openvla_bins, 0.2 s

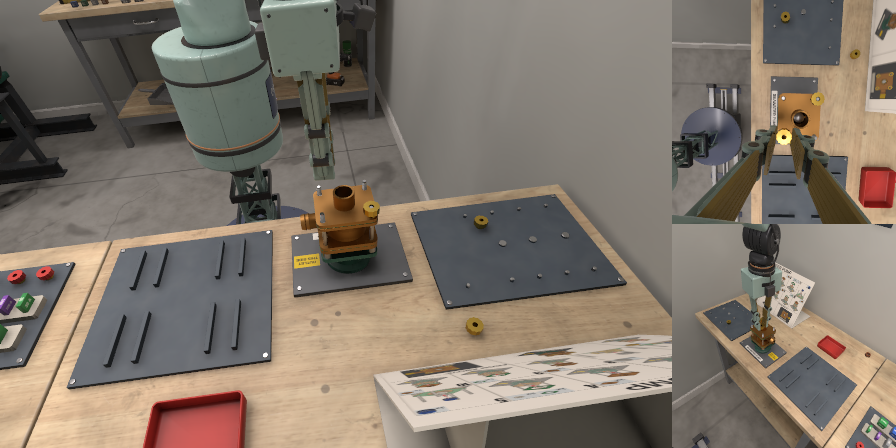R -20 -104 602, 9 70 70, 0 71 -71, 26. Camera 563, -7 -70 -71

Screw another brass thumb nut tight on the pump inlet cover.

122 135 135 126 108 107 23
